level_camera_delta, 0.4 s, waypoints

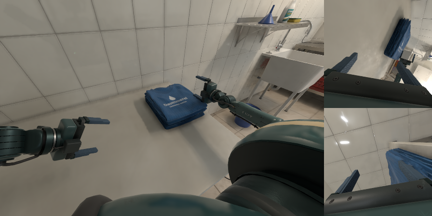R 215 357 630, -47 10 88, 4 99 -10, 110. L -227 349 256, 52 64 57, 43 -77 47, 110. Base. Head -28 40. Camera 1298, 0 64 77, 100 0 0

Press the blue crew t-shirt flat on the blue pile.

R500479500501499499501 L500500500500500500500 B500500500
